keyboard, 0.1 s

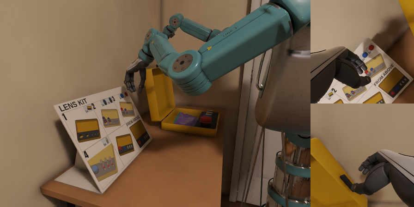R 17 -4 1172, 3 93 36, -93 -10 35, 40, tips 15 19 125, 21 74 126, 4 74 125. L -80 138 806, 0 100 0, 86 0 -51, 18, tips 15 -30 124, 21 -63 125, 4 -64 125. Base. Camera 407, 0 24 97, 100 0 0

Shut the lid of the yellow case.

B 0 -1 0.0
